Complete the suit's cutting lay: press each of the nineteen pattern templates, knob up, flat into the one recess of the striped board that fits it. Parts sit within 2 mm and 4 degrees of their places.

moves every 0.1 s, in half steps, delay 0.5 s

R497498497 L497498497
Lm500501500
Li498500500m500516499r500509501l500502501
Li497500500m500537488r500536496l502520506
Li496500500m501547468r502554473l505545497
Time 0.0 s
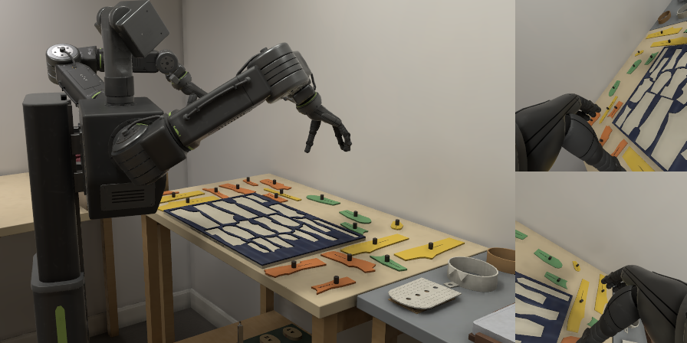C514 R540582631500600500596500530080t513490603i518589604m503590605r489590602l476588586e506528548 L454577717500600500405500470080t513510603i518411604m503410605r489410602l476412586e359534692

Li497500500m502536463r502544457l506552473
Lm501516473r502521462l504533460
Li499500500m501504488l502511468
Lm500501494l500500488
Li500501500m500500496r500499495l500499496
R500500487 L500506503500496500500t500494501i500506501m500500497
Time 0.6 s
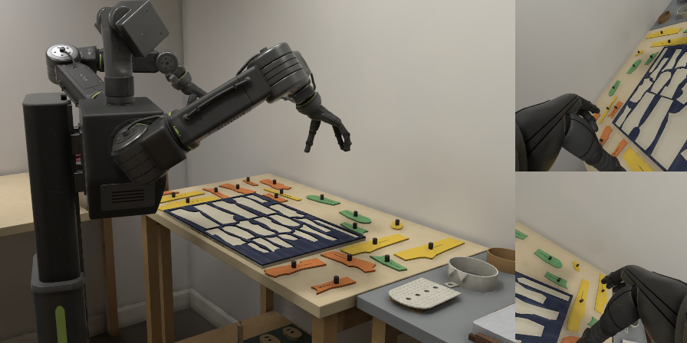C514 R540582631500600500596500530080t513490603i518589604m503590605r489590602l476588586e506528548 L454577717500600500405500470065t513510603i514411604m504455585r490457588l479446589e359534692

R499498470500502500500 L503520513500490500500t500489501i500511501
R500498443500506500500 L505540527500482500500t500488501i500514501
R501496416500510500500 L508558540502472499500t500487500i500513500
R500496393500512500500e490494410 L511576554502464499500t500488500i500513500
R499496376500512500500e480490394 L513588562503458500500t500487500i500512500
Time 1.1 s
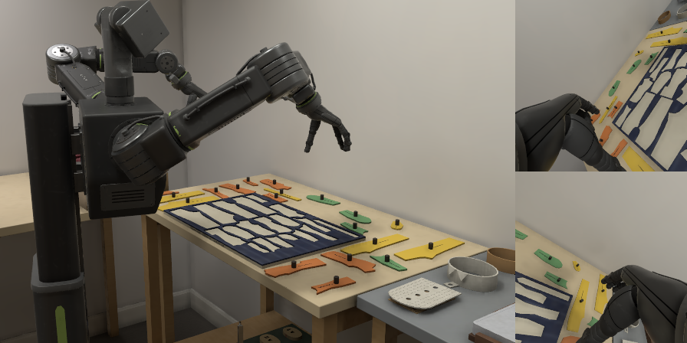C514 R540582631500600500595500530080t513490603i518589604m503590605r489590602l476588586e506528548 L454577717500600500405500470060t513510603i513412604m505463563r491466557l482467551e359534692

R498496366500512500500e465482392 L512596568503454500500t500488500i500510500
R499496364498514501500e461490390 L512600571502454499500t500491500i500505500
R499496364498514501500e459504388 L512600571502452499500t500502500
R497496365498514501500e459520388 L513600572502452499500t501493499i501511498m500500499r500500499l500500499
R499498364498514501500e455530389 L513600572503452500500t500499500i500502500m500500501r500501500
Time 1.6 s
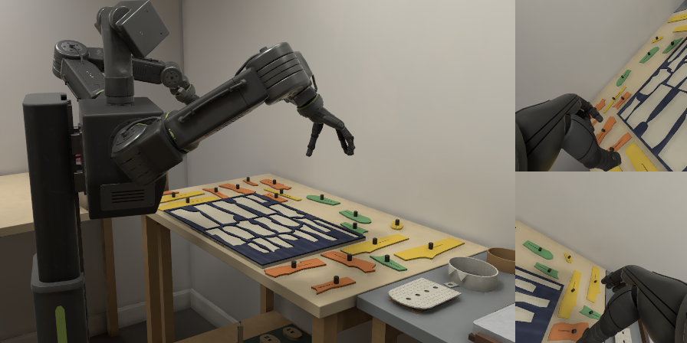C514 R540582615500600500597499524080t513490603i518589604m503590605r489590602l476588586e505528536 L456589726500600499412500453031t513492605i513432605m505463562r491466555l482467550e363531694

R499498364498514501500e450540393 L515600571504452499500t500491499i500506499m500500499r500501500
R499496364498514501500e449552397 L512594565504456499500t499500500i499496501m500500501r500500501l501500500
R499496364498514501500e444560401 L512584558504460499500
R499498373498512501500e445560415 L509566545503470500500
R499498386498512501500 L506548529503480500500
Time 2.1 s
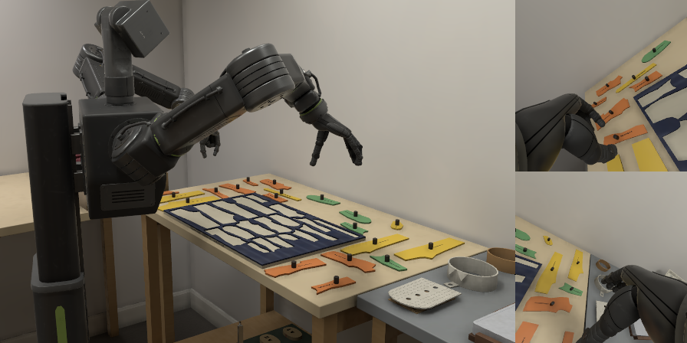C514 R540581586501600501599499514080t513490603i518589604m503590605r489590602l476588586e497527511 L459612742500600499434499425015t513482604i514444605m505463562r491466555l482467550e376534705

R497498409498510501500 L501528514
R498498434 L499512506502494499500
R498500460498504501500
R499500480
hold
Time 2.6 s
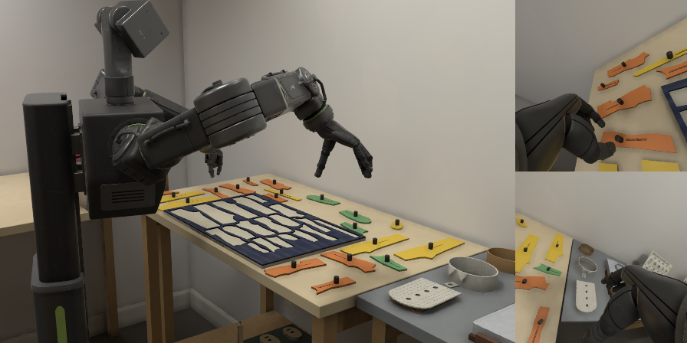C514 R540581557501600501600499504080t513490603i518589604m503590605r489590602l476588586e485539488 L461631755500600499458499409015t512480604i513441605m505463563r492466556l482467550e385553715

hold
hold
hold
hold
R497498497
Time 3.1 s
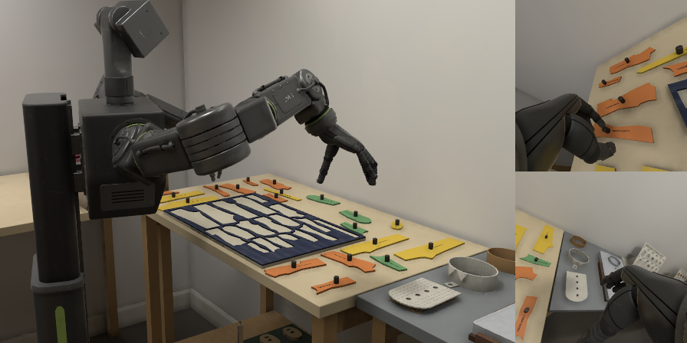C514 R540581546500600501600500500080t513490603i518589604m503590605r489590602l476588586e479547480 L462633756500600500462500408015t512480604i513441605m505463563r492466556l482467550e386556716

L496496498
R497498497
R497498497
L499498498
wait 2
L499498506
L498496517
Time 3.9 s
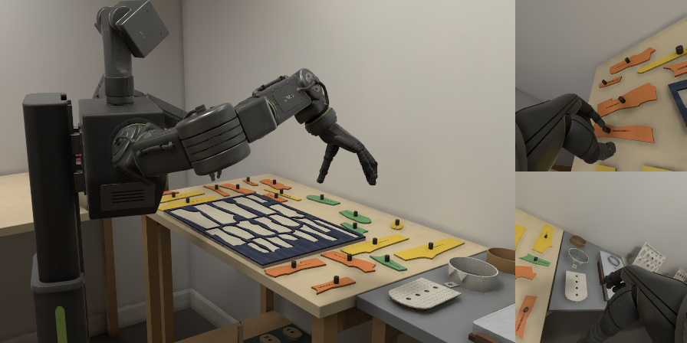C514 R540580546500600500600500500080t513490603i518589604m503590605r489590602l476588586e479547480 L461633756500600500462500408015t512480604i513441605m505463563r492466556l482467550e386556716

L497500534
L495506548
L496514545
L499518530
L499516511
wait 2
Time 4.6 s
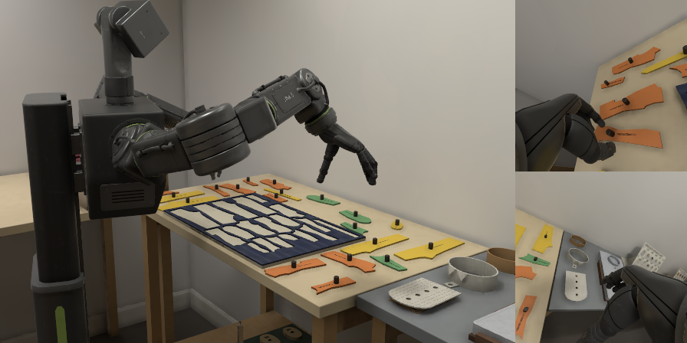C514 R540580545500600500600500500080t513490603i518589604m503590605r489590602l476588586e479547480 L461633759500600500462500408015t512480604i513441605m505463563r492466556l482467550e386557716

hold
L497516500501502502500t500497500i500504500
L498534501t500495500i500505500
L498540501i500506500
L498534501t500496500i500506500
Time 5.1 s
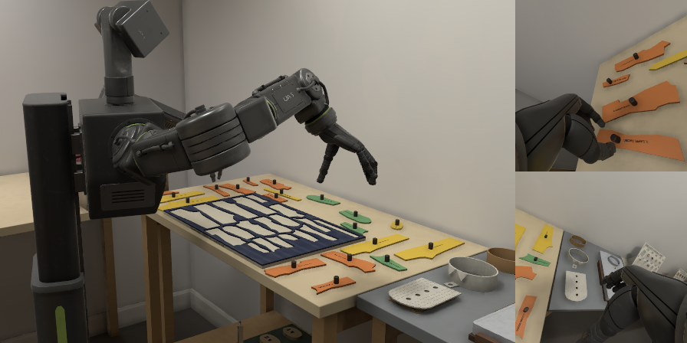C514 R540580546500600500600500500080t513490603i518589604m503590605r489590602l476588586e479547480 L461636766500600500462500408015t512480604i513441605m505463563r492466556l482467550e388561717

L499520498t500497500i500506500
L497510497t500497500i500506500
Lt500496500i501506500
Lt500496500i501506499
Lt500499500i500504499m500500499r500500499
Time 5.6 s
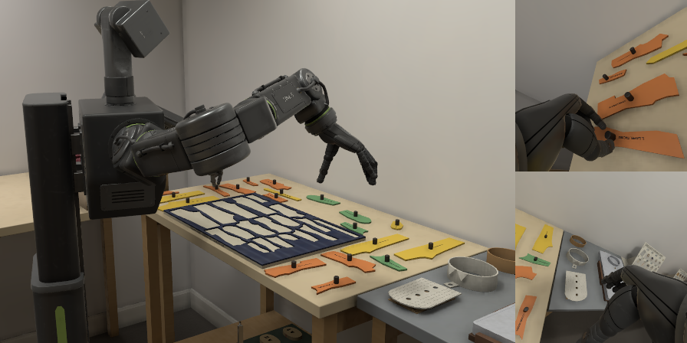C514 R540580546500600500600500500080t513490603i518589604m503590605r489590602l476588586e479547480 L461642766500600500461500408008t513476604i513446606m505463563r492466556l482467550e389564718

Ll500500499
Li500502499m500500498r500500498
L499496498
L499484498
L500468497
L509448485
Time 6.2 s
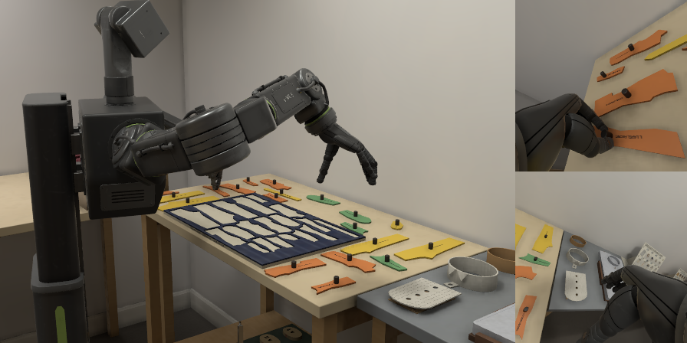C514 R540580545500600500600500500080t513490603i518589604m503590605r489590602l476588586e479547480 L461644766500600500461500408003t512474605i513453606m505463562r492466555l482467550e390565718

L523438468500498500500
L544442440
L564456414
L575474396
L581486391
L583494390500498500500
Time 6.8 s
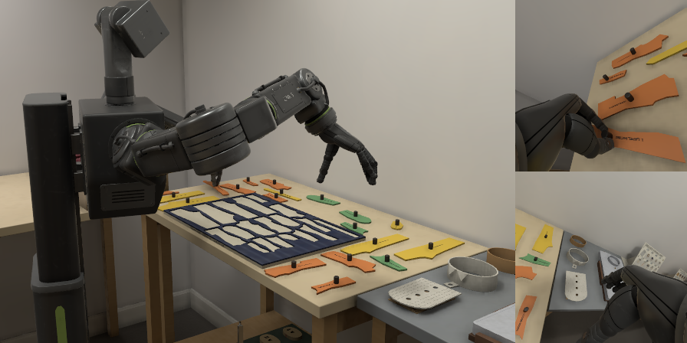C514 R540580546500600500600500500080t513490603i518589604m503590605r489590602l476588586e479547480 L462639765500600500461500408004t512475605i513453606m505463561r492466554l482467549e389563718

L580498392e568584504
L567500408499498498500e571540504
L554500427e565496506
L542498442e560466507
L536498447e559458506
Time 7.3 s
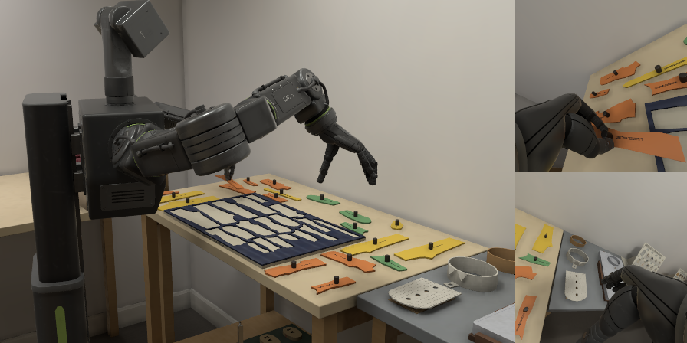C514 R540580545500600500600500500080t513490603i518589604m503590605r489590602l476588586e479547480 L475631747499600501462500408004t512475605i513453606m505463561r492466554l482467549e392569719

L546498436e575448503
Re503500503 L562498418e603436493
L573496403e624428480
L578494397501498502500e634430467
L580496392e635440453
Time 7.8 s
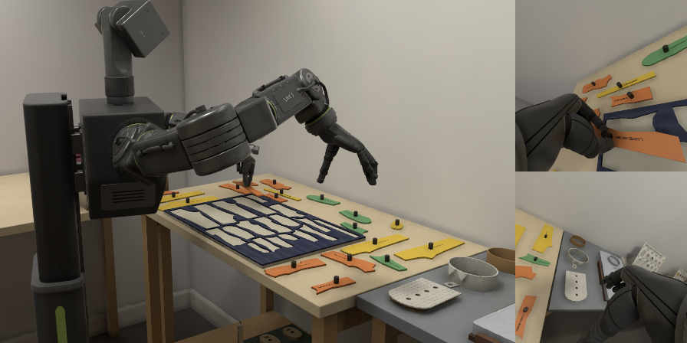C514 R540580545500600500600500500080t513490603i518589604m503590605r489590602l476588586e479547480 L490631728500600500463500407004t512475605i513453606m505463561r492466554l482467549e407576720

L580496390500498500500e634450439
L582498388e631456426
L582498388e626456411
L580502390500498500500e622454394
L580504390e610466388
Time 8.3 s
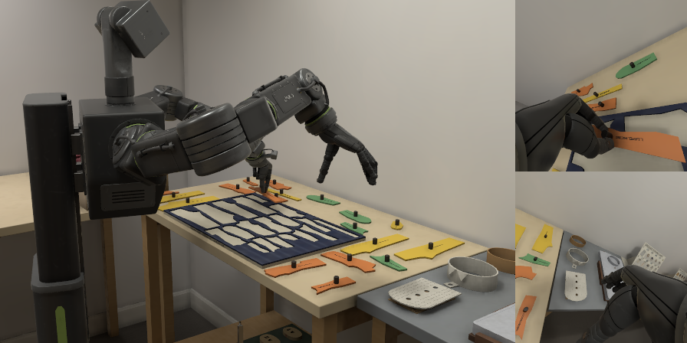C514 R540580545500600500600500500080t513490603i518589604m503590605r489590602l476588586e479547480 L504631710500600500463500407004t512475605i513453606m505463561r492466554l482467549e429563718

L572514402e593484392
L559526420499500498500e571504410
L536536449
L516534476
L503528495
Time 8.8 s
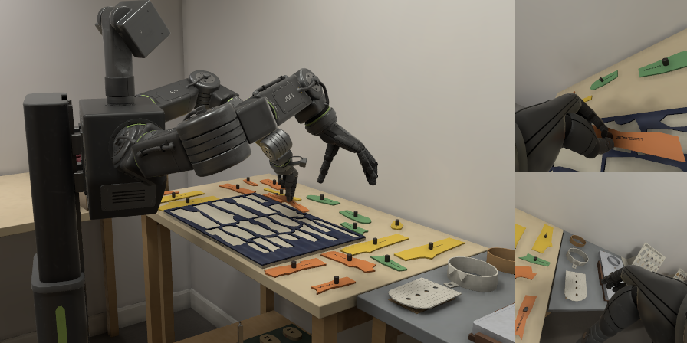C514 R540580545500600500600500500080t513490603i518589604m503590605r489590602l476588586e479548480 L521631688500600501464501407004t512475605i513453606m505463561r492466554l482467549e458552700

L497518500
hold
hold
L498500501
hold
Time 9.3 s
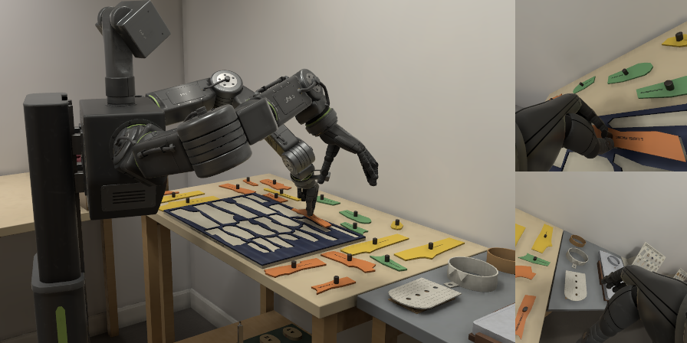C514 R540580545500600500600500500080t513490603i518589604m503590605r489590602l476588586e479548480 L535637669499600501465500406004t512475605i513453606m505463561r492466554l482467549e473553683

hold
hold
hold
hold
L495500504
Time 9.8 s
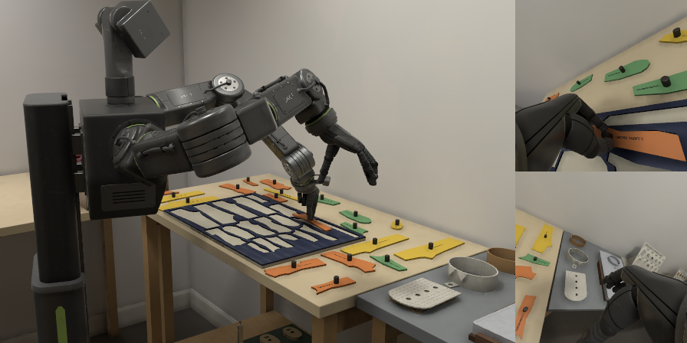C514 R540580545500600500600500500080t513490603i518589604m503590605r489590602l476588586e479548480 L535640669500600501465500406004t512475605i513453606m505463561r492466554l482467549e474554683

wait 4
L497498503499496498500
L497500503496494495500
L497502503
hold
L496504501
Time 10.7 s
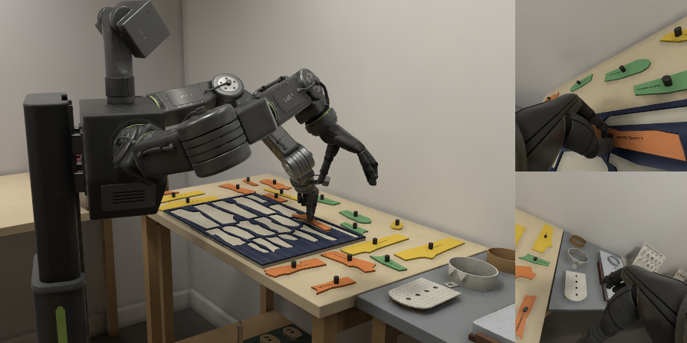C514 R540580545500600500600500500080t513490603i518589604m503590605r489590602l476588586e479548480 L535640669500600500465500406004t512475605i513453606m505463561r492466554l482467549e473555683

L497506500
L497510500
L498510501
hold
hold
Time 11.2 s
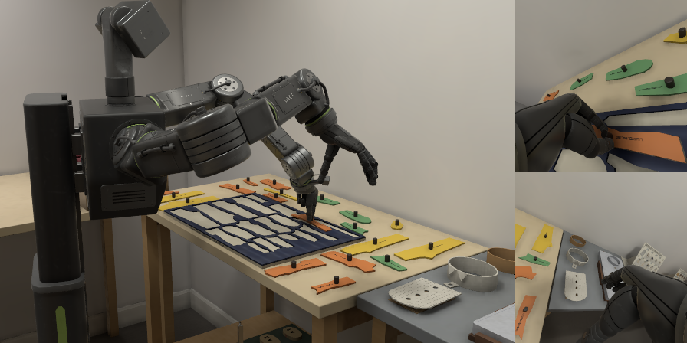C514 R540580545500600500600500500080t513490603i518589604m503590605r489590602l476588586e479548480 L535640670502600499468500405004t512475605i513453606m505463561r492466554l482467549e473555683

hold
R498498501 L498500501t500499500i500501500
Lt500501500i500499500
L496496501t500502500i500498500
L496486501t500502500i500497500
L497472505t500503500i499497500
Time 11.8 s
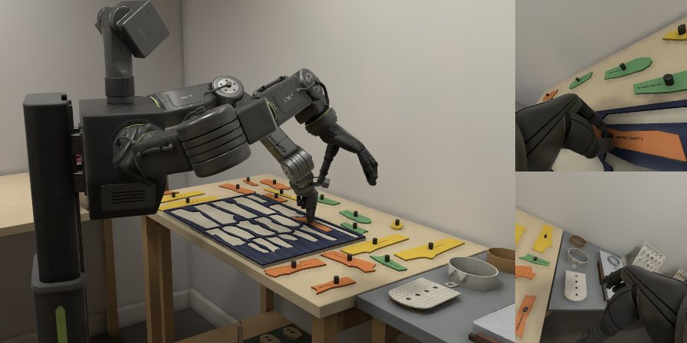C514 R540580545500600500600500500080t513490603i518589604m503590605r489590602l476588586e479548480 L535642670502600499468500405004t512475605i513453606m505463561r492466554l482467549e473556683

L492460528500504500500t500505500i499492500m500500501r500500501
L486456556500508500500t500506500i499490500l500500501e467468538
L478464593500514500500t501503500m500500501e449470558
L470478621500518500500r500500501e432490577
L467490636501520502500t500499500e415514591
L465496643501520502500e406546596
L465498643501520502500e399556589
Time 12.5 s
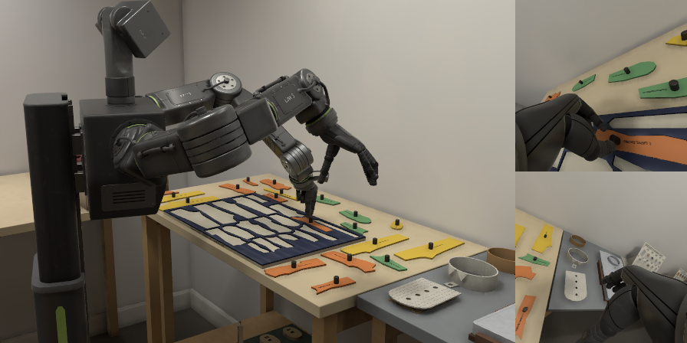C514 R541580545500600501600500500080t513490603i518589604m503590605r489590602l476588586e479548480 L534637672502600499466500406011t512480605i513447606m505463561r492466554l482467549e472554685

L465498646502520499500e402552573
L466498645502520499500e409548557
L466498645502520499500
L465500643503520500500
L465500640503520500500
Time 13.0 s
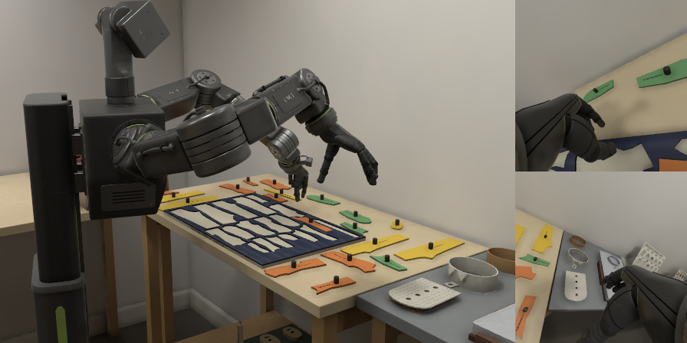C514 R540580545500600501600500500080t513490603i518589604m503590605r489590602l476588586e479548480 L528633699501600499453499412016t513481605i512441606m505463562r492467555l482467550e456553702

L470502626502520499500
L476506608502516499500
L482514575502512499500
L489518543
L496514517
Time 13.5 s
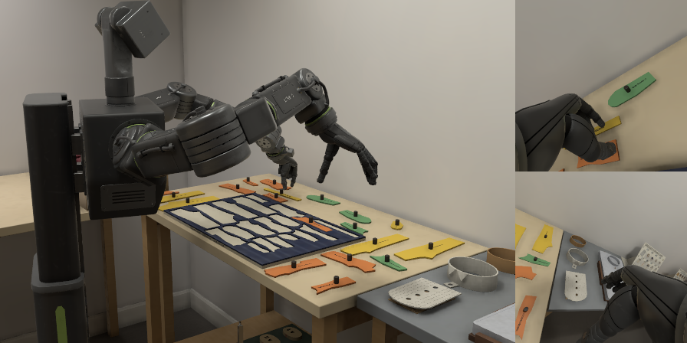C514 R540580545500600500600500500080t513490603i518589604m503590605r489590602l476588586e479548480 L521633731500600499440499420016t512481605i512441606m505463562r492466555l482467550e436563715

L498506504
hold
hold
hold
hold
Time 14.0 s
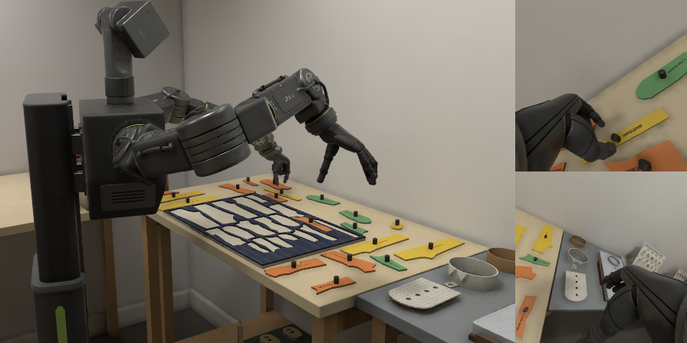C514 R540580545500600500600500500080t513490603i518589604m503590605r489590602l476588586e479548480 L517636751500600500432500427016t512481605i512441606m505463562r492466555l482467550e431566717

L500498497
L499498496e509496498
Le506492498
hold
L499498498
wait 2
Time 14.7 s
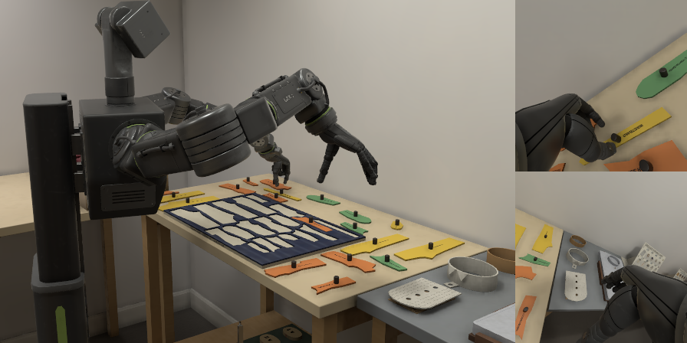C514 R540580545500600500600500500080t513490603i518589604m503590605r489590602l476588586e479548480 L517637751500600500432500427016t512481605i512441606m505463562r492466555l482467550e431567717

L500514500t500493500i500506500
L502530499
L500538497t500493500i500507500
L499534498t500493500i501507500
L497520500t500494500i501507500
Lt500494500i501507500
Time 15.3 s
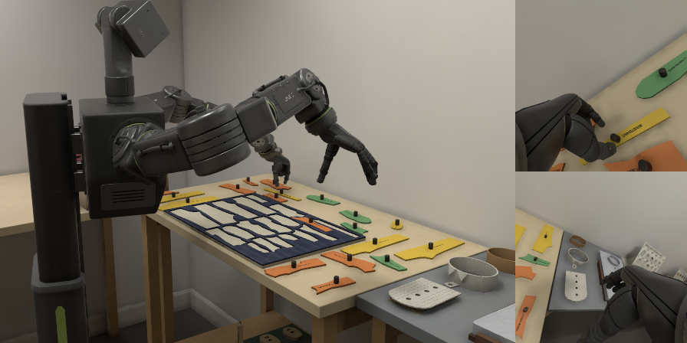C514 R540580545500600500600500500080t513490603i518589604m503590605r489590602l476588586e479547480 L517637751500600500432500427016t512481605i512441606m505463562r492466555l482467550e432566717

Lt500496499i500504499
Lr500500499
Lm500500499l500500499
hold
hold
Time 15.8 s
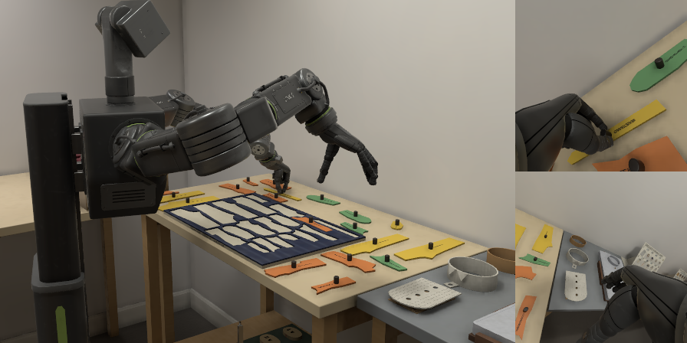C514 R540580545500600500600500500080t513490603i518589604m503590605r489590602l476588586e479547480 L517643751500600500432500427002t512472605i513450606m505463562r492466555l482467550e434569716

L499484498
L499468496
L504448483
L512438461500502500500
L524442426
L537456394e521472491
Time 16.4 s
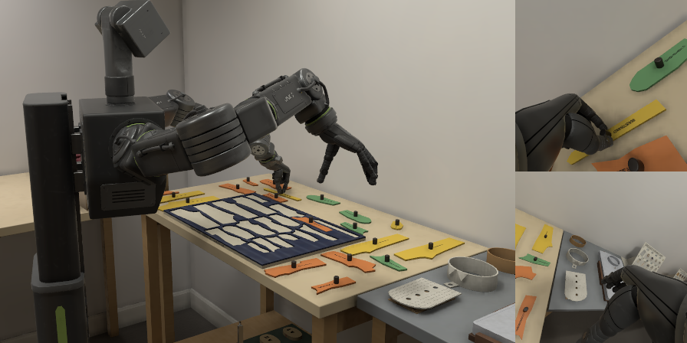C514 R540580545500600500600500500080t513490603i518589604m503590605r489590602l476588586e479547480 L517644751500600500432500427002t512471605i513450606m505463561r492467555l482467549e434569716

L544474375500502500500e541476484
L547486368500504500500e550482479
L545494366e559490474
L545498366498504501500e567492468
L545498366
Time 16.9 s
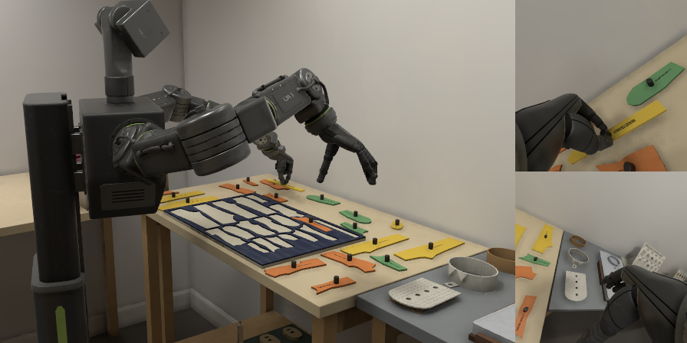C514 R540580545500600500600500500080t513490603i518589604m503590605r489590602l476588586e479547480 L520634745500600500432500427002t512471605i513450606m505463561r492467555l482467549e432565717

L545500366498504501500
L547500365
L547500365500504500500e579500442
L545498366e579498435
L545500366499504498500e576500429
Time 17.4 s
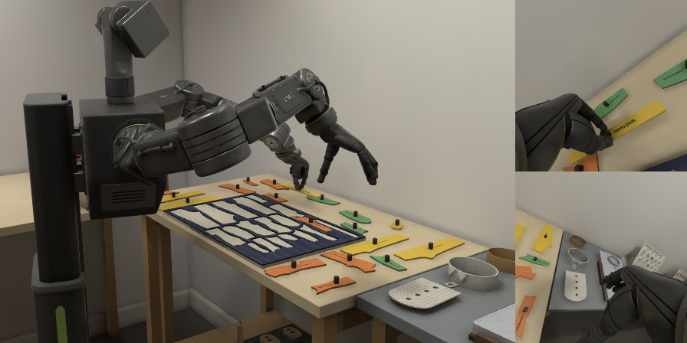C514 R540580545500600500600500500080t513490603i518589604m503590605r489590602l476588586e479548480 L531630713500600501430500429002t512471605i513450606m505463561r492467555l482467549e443561712

L545502366499504498500e576510422
L545508372e570516419
L537520391e561520421
L526532416499502498500
L515536452
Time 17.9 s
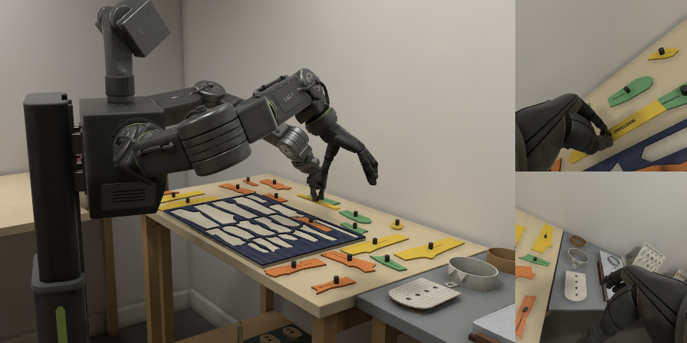C514 R540580545500600500600500500080t513490603i518589604m503590605r489590602l476588586e479547480 L542631683499600501428500430002t512471605i513450606m505463561r492467555l482467549e459560701

L505532481
L497522497
L497514503
L497506503
L498502501
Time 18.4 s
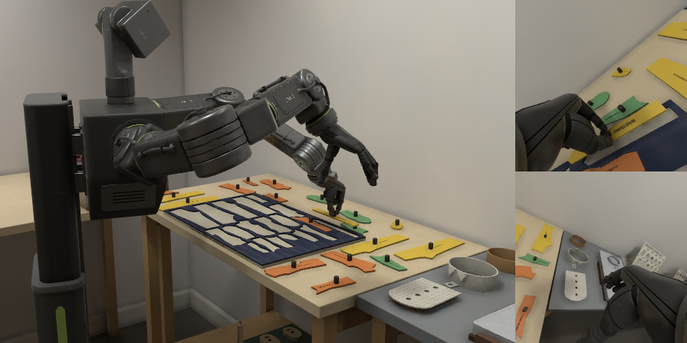C514 R541580545500600500600500500080t513490603i518589604m503590605r489590602l476588586e479548480 L551635659500600500427500431002t512471605i513450606m505463561r492467555l482467549e474564684

hold
hold
hold
hold
hold
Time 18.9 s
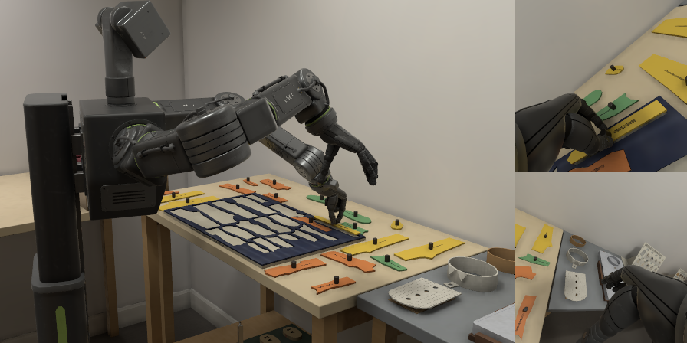C514 R540580545500600500600500500080t513490603i518589604m503590605r489590602l476588586e479548480 L551639657500600500427500432002t512471605i513450606m505463561r492467555l482467549e475567682

L495498504
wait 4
L498500501503500500500
L497502503504498499500
hold
L496502501
L497504500
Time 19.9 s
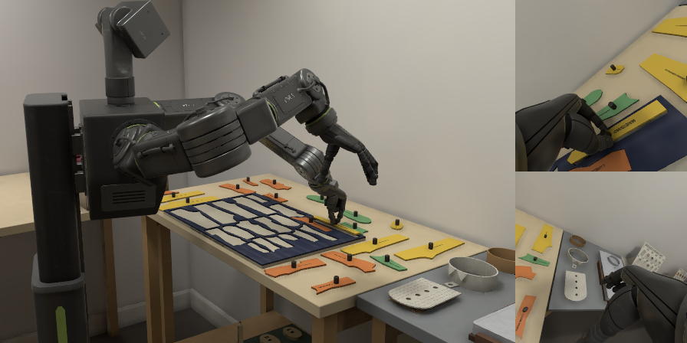C514 R540580545500600500600500500080t513490603i518589604m503590605r489590602l476588586e479548480 L551639658500600500427500432002t512471605i513450606m505463561r492467555l482467549e475567682

L497508500
L498510501
L498510501
hold
hold
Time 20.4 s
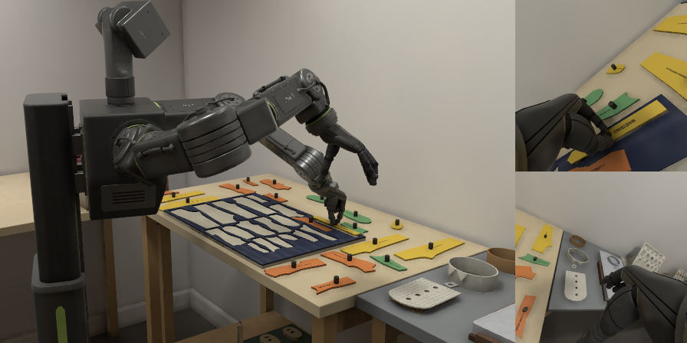C514 R540580545500600500600500500080t513490603i518589604m503590605r489590602l476588586e479548480 L551640658501600502428502431002t512471605i513450606m505463561r492467555l482467549e475567682

hold
Lt500499499i500502499
L496498501t500501500i500501500
Li500499500
L497494503t500502500i500498500
L498486501t500502500i500497500
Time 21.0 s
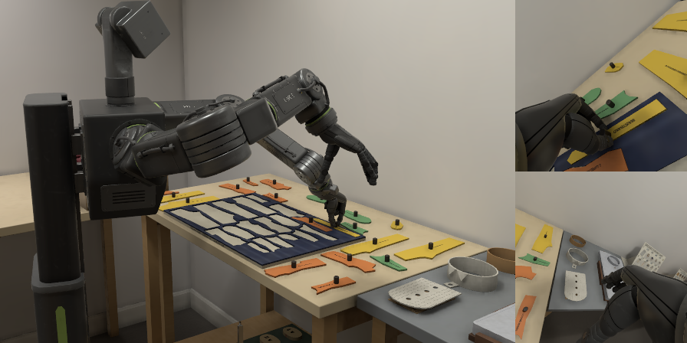C514 R540580545500600500600500500080t513490603i518589604m503590605r489590602l476588586e479548480 L551642658501600502428502431002t512471605i513450606m505463561r492467555l482467549e476569681

L499476498t500503500i499497500
L509462485500508500500t500507500i499493500m500500501
L523456468500516500500t501507499i500493499r500500501l500500501
L545462445498528501500e523486455
Re501494502 L560476422498536501500
L570488409498542501500t500501500
